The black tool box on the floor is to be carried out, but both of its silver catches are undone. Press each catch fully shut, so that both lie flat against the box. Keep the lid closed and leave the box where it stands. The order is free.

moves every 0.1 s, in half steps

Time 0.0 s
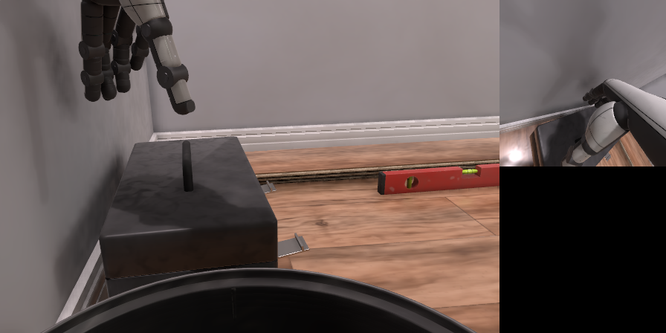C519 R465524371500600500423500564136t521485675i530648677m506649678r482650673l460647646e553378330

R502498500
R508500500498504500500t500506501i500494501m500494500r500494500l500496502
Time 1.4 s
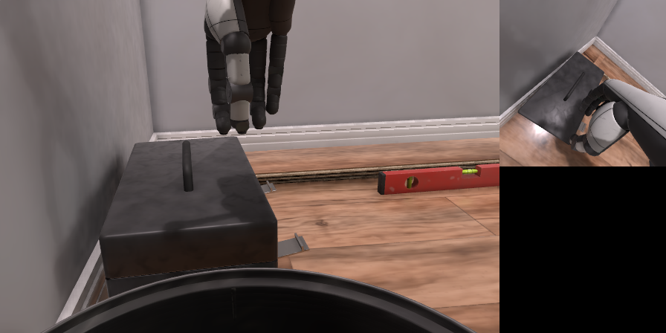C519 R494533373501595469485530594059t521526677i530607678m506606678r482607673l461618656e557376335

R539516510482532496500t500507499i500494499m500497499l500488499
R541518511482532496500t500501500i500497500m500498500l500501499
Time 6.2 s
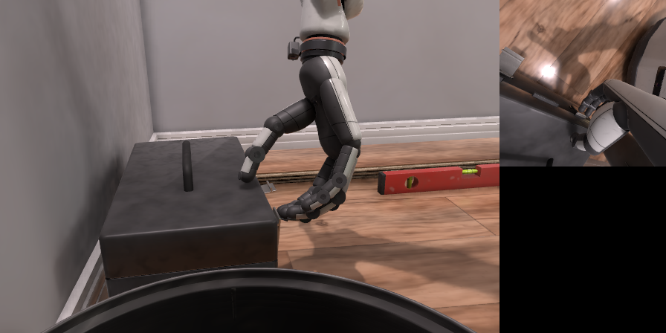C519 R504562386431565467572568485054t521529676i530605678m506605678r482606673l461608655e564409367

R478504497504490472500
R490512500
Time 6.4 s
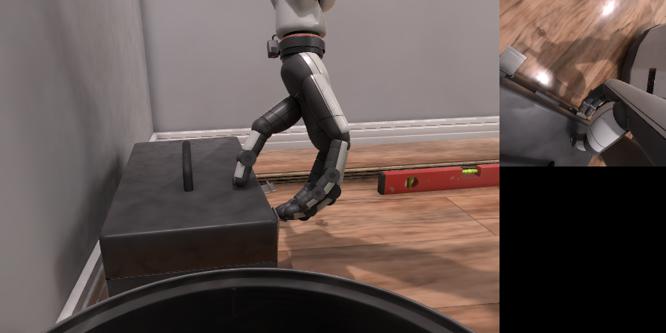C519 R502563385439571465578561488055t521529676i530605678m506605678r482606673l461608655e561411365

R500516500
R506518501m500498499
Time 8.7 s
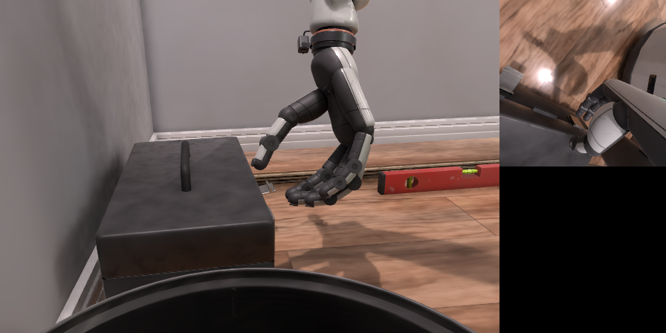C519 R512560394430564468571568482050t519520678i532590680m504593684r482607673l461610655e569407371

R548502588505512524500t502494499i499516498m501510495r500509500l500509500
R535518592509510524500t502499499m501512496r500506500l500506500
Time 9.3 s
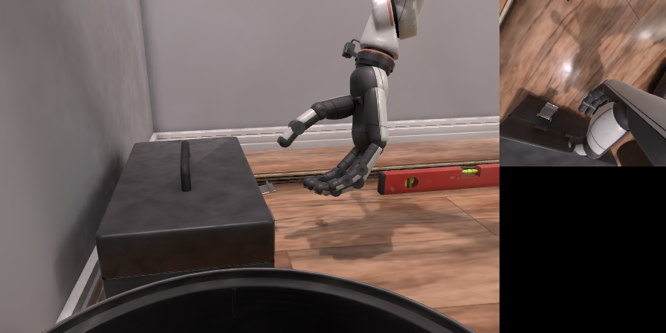C519 R521566425413546481549587488064t521519677i530605678m506605678r482612673l461615655e585421383

R499542588526502520500t500505500r500495500l500496500
R495536569523500515500t500505500r500495500l500496500
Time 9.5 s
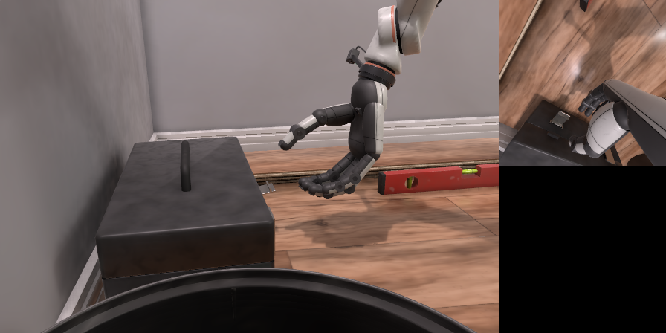C519 R520570435410540484541591497061t521522677i530605678m506605678r482609673l461612655e589430385

R496524548519500508500t500505500r500496500l500496500
R496510526511502505500t500505500
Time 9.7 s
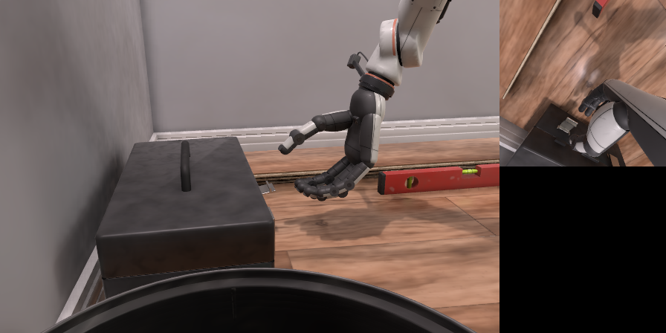C519 R520573441409538486538593503058t521525677i530605678m506605678r482607673l461610655e590435385

Rt500503500
R498500500
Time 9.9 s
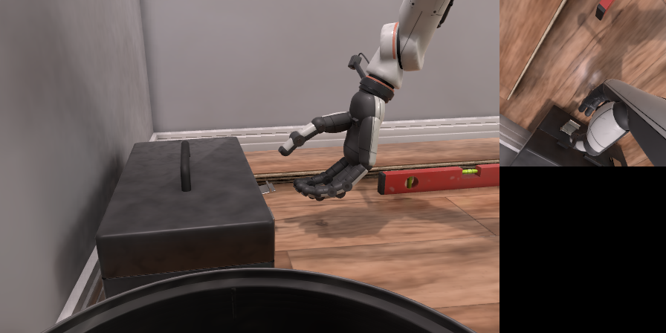C519 R520573442408537487537593505056t521528677i530605678m506605678r482606673l461608655e590436385

hold
hold
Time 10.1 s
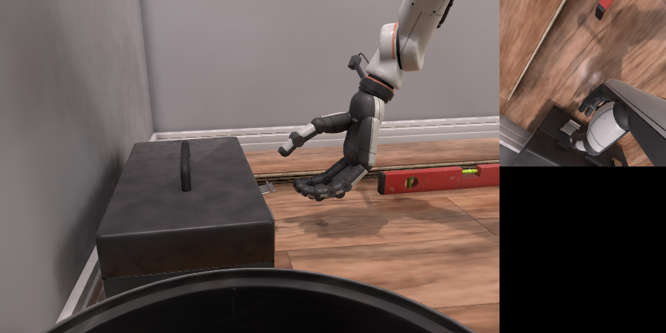C519 R520573442408537488537593505056t521528677i530605678m506605678r482606673l461608655e590436385

hold
hold
R498496500
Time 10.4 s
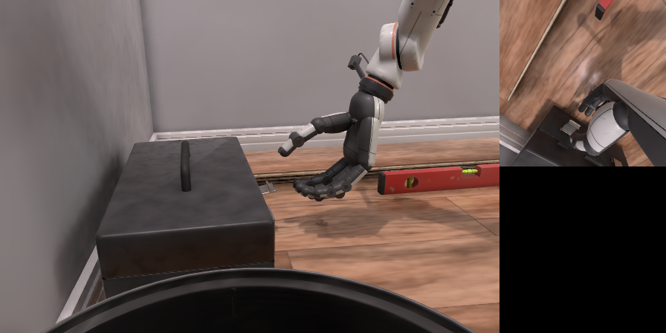C519 R520573442408537488537593505056t521528677i530605678m506605678r482606673l461608655e590436385

hold
hold
hold
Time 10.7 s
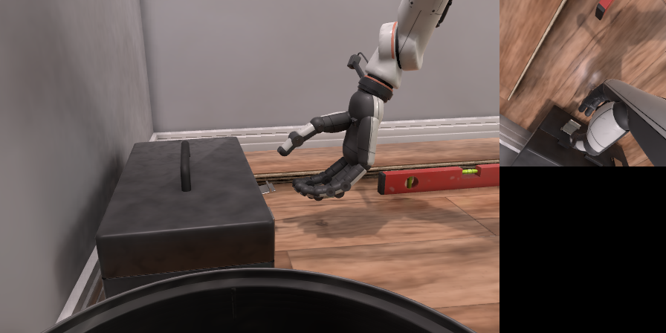C519 R519573442408537488537593505056t521528677i530605678m506605678r482606673l461608655e590436385

R476508497
R450514493502498500500
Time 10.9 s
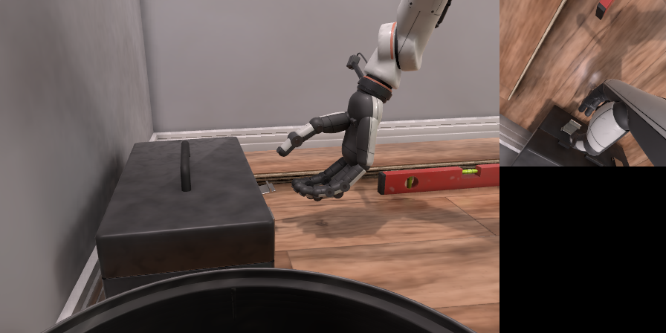C519 R517574442408537488537593505056t521528677i530605678m506605678r482606673l461608655e589437385

R443512490
R450502493
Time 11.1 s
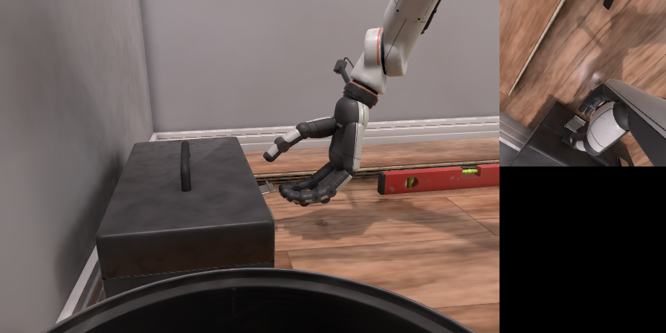C519 R511576440408537487537593506056t521528677i530605678m506605678r482606673l461608655e586440383

R466484495
R482468496
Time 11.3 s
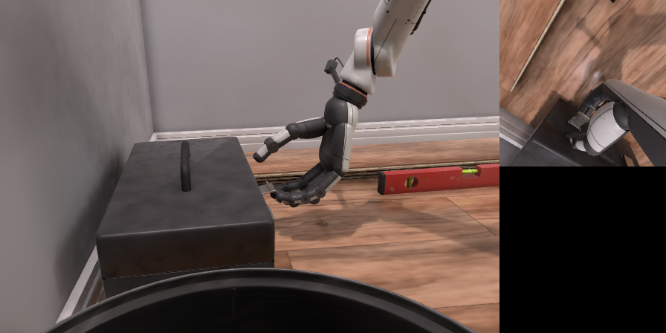C519 R507575440408538487537593506056t521528677i530605678m506605678r482606673l461608655e584440382

R488460499500500498500
R486460499499500494500
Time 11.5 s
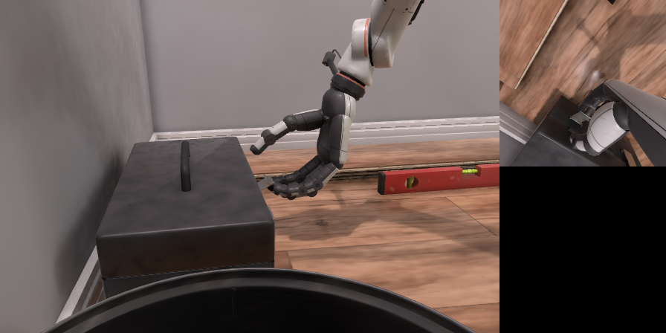C519 R506570440408538487538592506056t521528677i530605678m506605678r482605673l461608655e583436382

R480462498501500486500
R474462496503498476500
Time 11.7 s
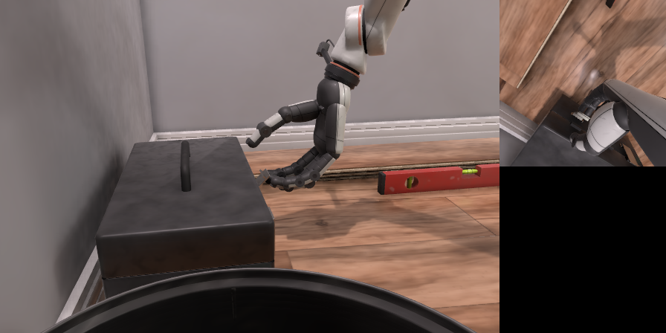C519 R504567440410543488542590506056t521528677i530605678m506605678r482605673l461608655e581431381

R467464493502498470500
R462468496505500466500
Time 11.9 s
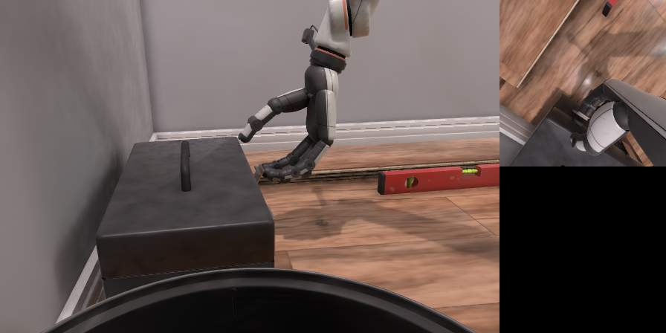C519 R501563439416552488552585507056t521528677i530605678m506605678r482605673l461608655e576426379

R464476496506500464500i500499499
R466484497504500462500
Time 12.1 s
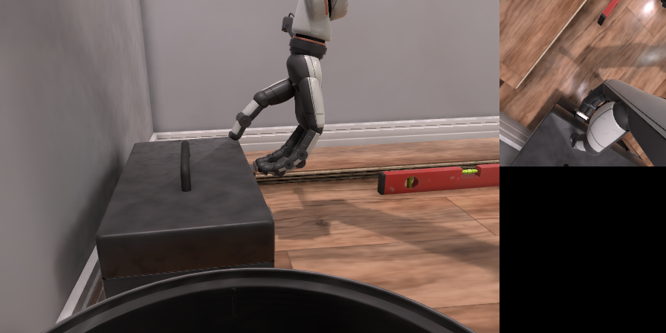C519 R497561438423563489563577509056t521528677i530605678m506605678r482605673l461608655e571425375

R470496498504500462500
R476506499505500466500
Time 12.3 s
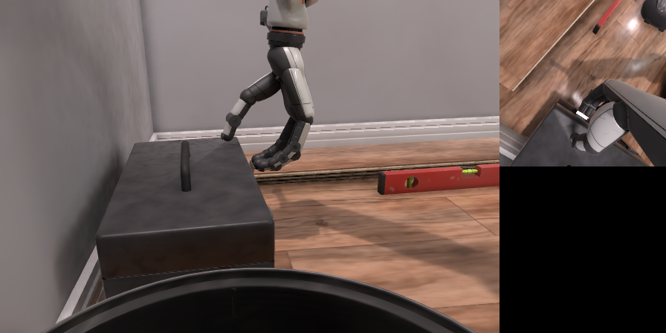C519 R495561438433574490573567510055t521528677i530604677m506605678r482605673l461608655e567430372

R488514499504500480500
R500516500m499499500
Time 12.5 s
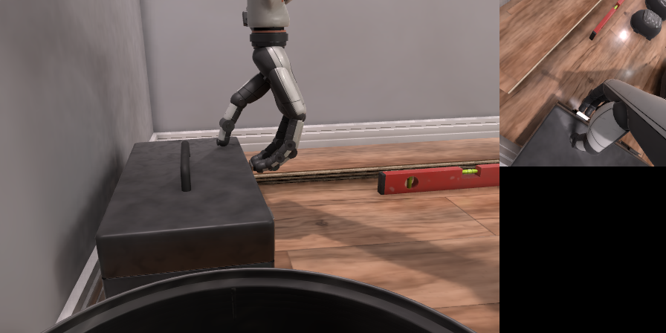C519 R494563438440580491579560511055t521528677i530604677m506605678r482605673l461608655e565436369

R506516499502500502500i501499501
R508516500i500501501m500499500r500498500l500498500
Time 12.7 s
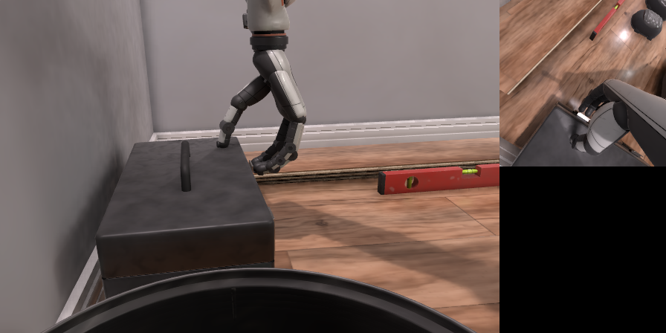C519 R494564438440579492578561511057t520525677i530604678m505605678r482605673l461608655e565437370

R507514497t501508499i500499500m500499499r500495500l500495500
Rt502510499
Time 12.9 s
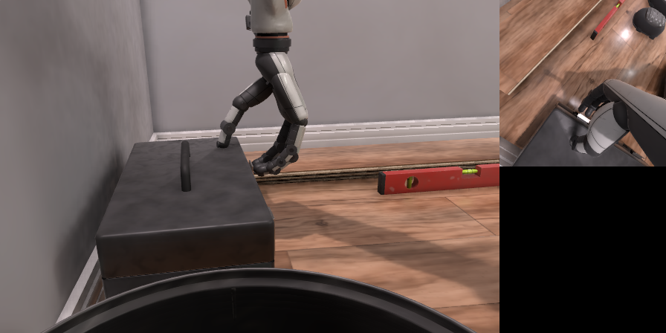C519 R494564439439578492578562512059t520523677i530604678m506604678r482603673l461606655e565436370

hold
hold
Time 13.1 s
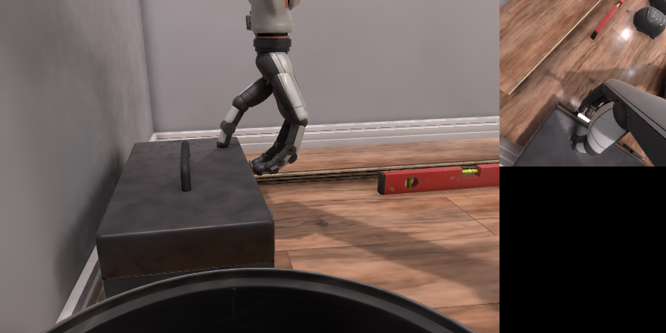C519 R494564439438578492577562512058t520524676i530603678m505604677r482601673l461604655e565436370

Ri500492501m500492501
Ri502493501m499493502
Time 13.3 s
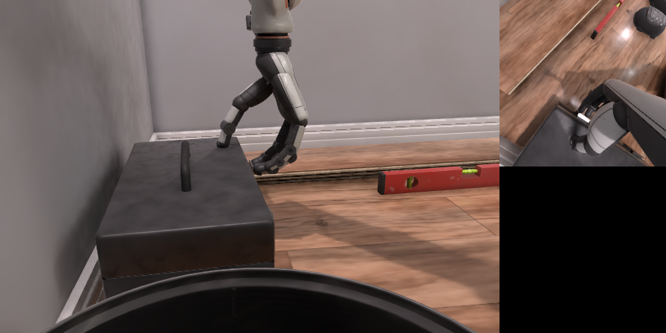C519 R494564439438578492577562512055t520524676i530600679m505601678r482601673l461604655e565436370

Ri502493501m499493502
Ri503493500m499492501
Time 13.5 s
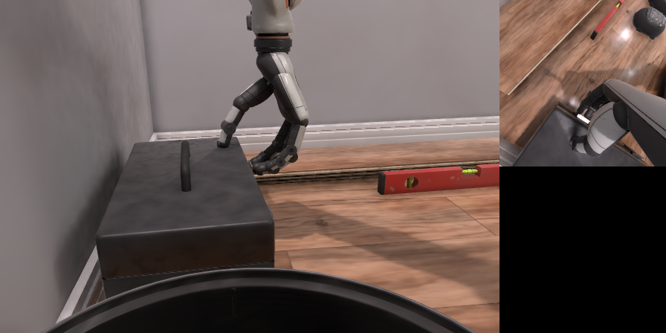C519 R495564439439579492578562512054t520523677i532598679m504599680r482601673l461604655e565436370

Ri502493500m499492501
Ri501493500m500492501
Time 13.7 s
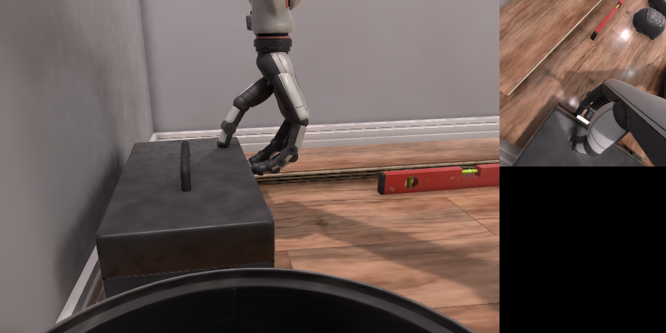C519 R495564439439579492578562512051t519522677i534594679m504596681r482601673l461604655e565436370

Ri499494500m500492501
Ri499496500m501492501
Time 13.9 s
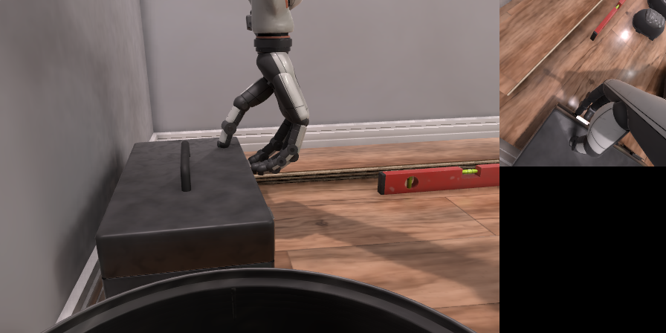C519 R495564439439579492578561512050t520522677i533592680m504595682r482601673l461604655e565436370

Ri499497500m502492500
hold
hold
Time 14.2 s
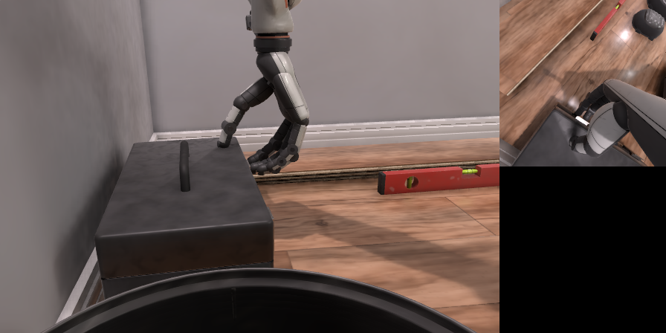C519 R495564439439579491578561512049t521522677i533591680m505594683r482601673l461604655e565436370

hold
R511496496t501506500i500499500m500497500
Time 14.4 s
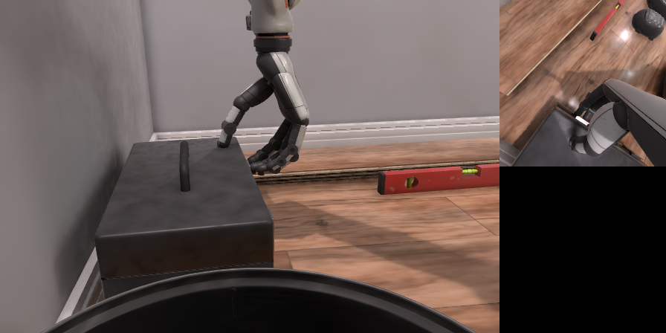C519 R495564439439579491578561512049t521522677i533591680m505593683r482601673l461604655e565436370

R527480498t499500500i500499500m499500500
R546458504t499497500i500502500m500503500r500501500l500501500
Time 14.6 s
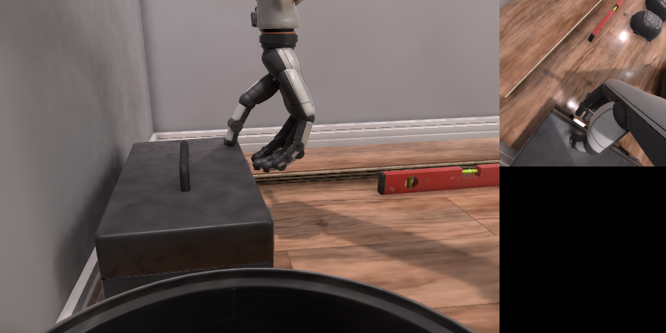C519 R499562438439579491578561511045t521525677i533591680m505592683r482601673l461604655e566431371

R559438509t499494500i500504500m500505499r500503500l500503500
R561422509t501492500i499512499m501510497r500509500l500509500
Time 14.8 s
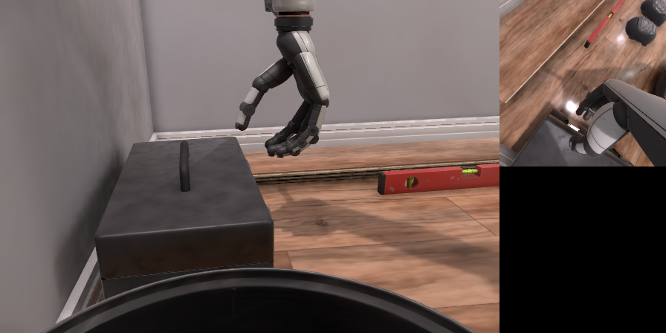C519 R506554440439579492578561512052t520521677i533593680m505595682r482603673l461606655e568420373

R558416505498500500500t501489500i498518498m500517496r500513500l501511500
R552408505t501486500i498520499m500518497r500516500l501512500
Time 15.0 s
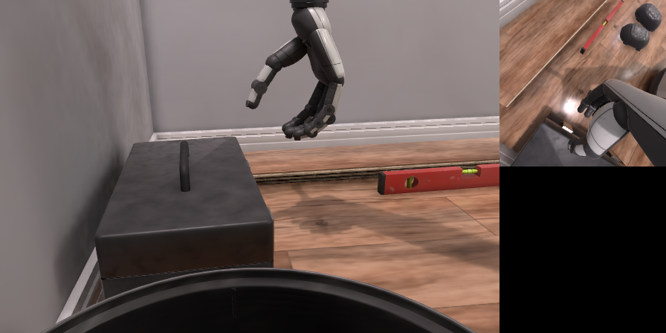C519 R512545441439579492578562511071t521514677i531606679m505606680r482612673l461614655e571409373

R544408505t500484500i498519499m500517498r500517500l501513500
R532416505t500484500i499517500m500517499r500517500l500514499
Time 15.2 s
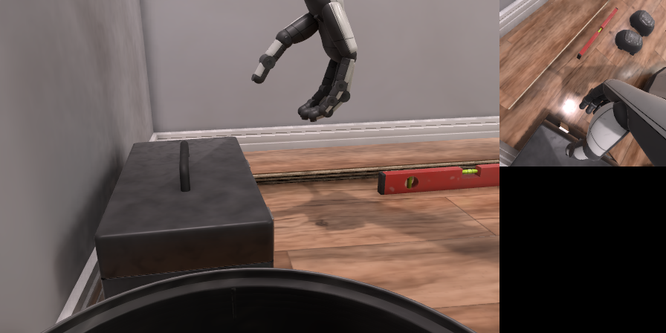C519 R516535441439579492578562511092t521504677i530618678m505617679r482623673l461623655e575399373

R520432502t500484500i499516499m500517499r500517500l500514497
R510462500t501484498i500516499m500517499r500516500l500515494
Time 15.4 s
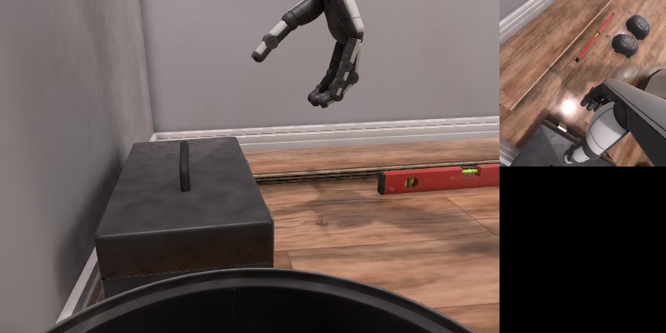C519 R518529442439579492578562511114t521492677i530628678m505628678r482634673l461632653e577393371

Ri500516500m500517500r500514499l499516492
R500498500i500516500m500517500r500511499l499513494
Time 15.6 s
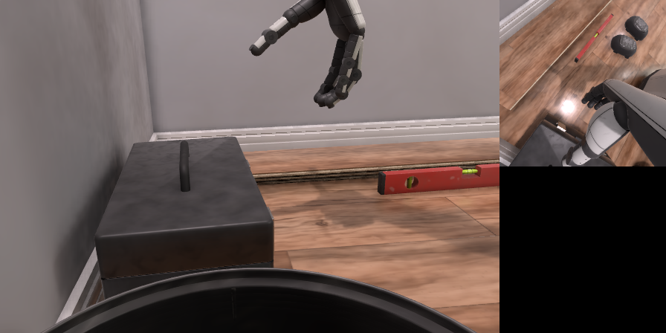C519 R518528441439579491578561511132t522486675i530640678m505640678r482643673l462639650e577392371

Ri500511499m500513500r500509500l499509496
Ri500506499l499506497
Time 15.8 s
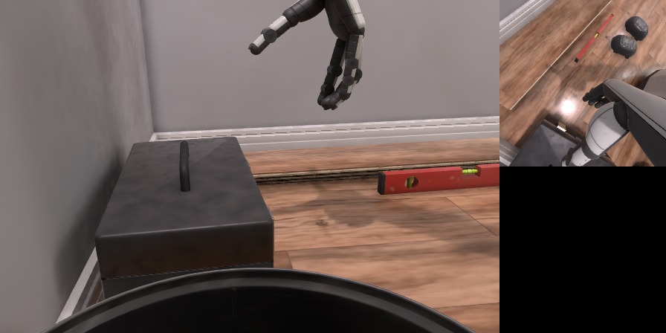C519 R518528441439579491578561511136t522485675i530647677m505648678r482649673l460646646e577392371

hold
hold
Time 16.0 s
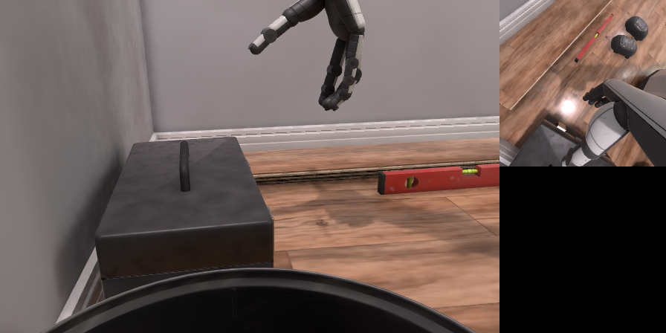C519 R518528442439579491578561511136t522485675i530649677m505649678r482650673l460647646e577392371

hold
hold
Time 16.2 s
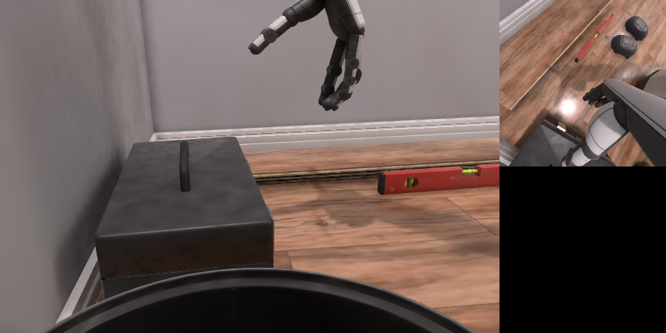C519 R518528442439579491578561511136t522485675i530649677m505649678r482650673l460647646e577392371

hold
hold
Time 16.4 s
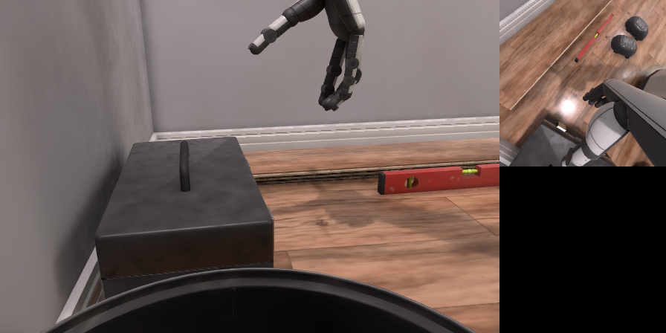C519 R518528441439579491578561511136t522485675i530649677m505649678r482650673l460647646e577392371

hold
hold
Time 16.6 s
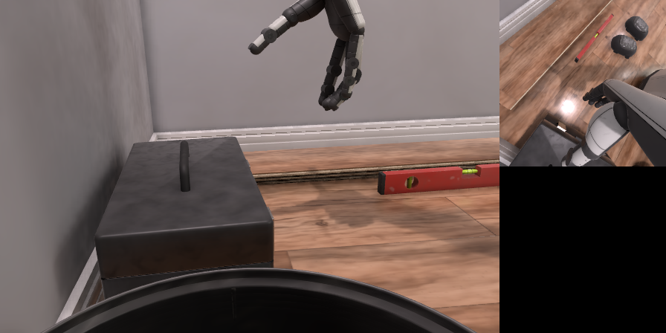C519 R518528441439579491578561511136t522485675i530649677m505649678r482650673l460647646e577392371

done
